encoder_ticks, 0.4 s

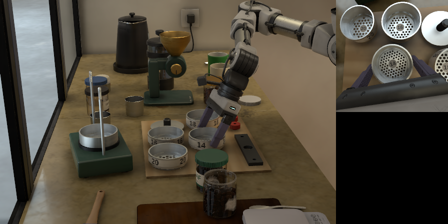R joints 45 98 -96 137 64 -72 -105, 640 167 40, 43 17 -89, 39 -92 1, 101. Torso joints 674. Base. Camera 575 1525 620, 12 -93 -35, -99 -12 -2
2559,3163,955,3604,2778,1233,853,101,674,0,0,2048

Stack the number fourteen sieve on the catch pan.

2567,3212,1050,3579,2893,1222,810,91,673,0,0,2048
